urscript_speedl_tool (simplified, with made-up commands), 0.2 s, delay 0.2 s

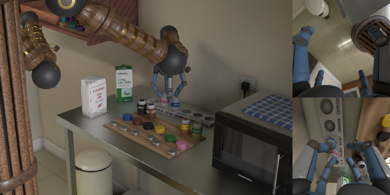R 103 882 2063, 1 100 1, -100 1 -6, 53, tips 0 -36 179, 36 0 179, 0 36 179, -36 0 179. L -514 826 2089, 0 100 0, 86 0 -52, 195, tips 0 110 179, 110 0 179, 0 -110 179, -110 0 179. Camera 988, 0 40 92, 100 0 0

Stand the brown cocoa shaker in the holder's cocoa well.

right: speedl(in_tool([0.100, 0.145, 0.005, 0.00, 0.00, 0.10]), a=5)
right: rq_move(186)
right: set_thumb([0.000, 0.000, 0.000])
right: set_index([0.000, 0.000, 0.000])
right: set_middle([0.000, 0.000, 0.000])
right: set_ring([0.000, 0.000, 0.000])
left: speedl(in_tool([0.000, 0.000, 0.000, 0.00, 0.00, 0.00]), a=5)
left: rq_move(0)
left: set_thumb([0.000, 0.000, 0.000])
left: set_index([0.000, 0.000, 0.000])
left: set_middle([0.000, 0.000, 0.000])
left: set_ring([0.000, 0.000, 0.000])
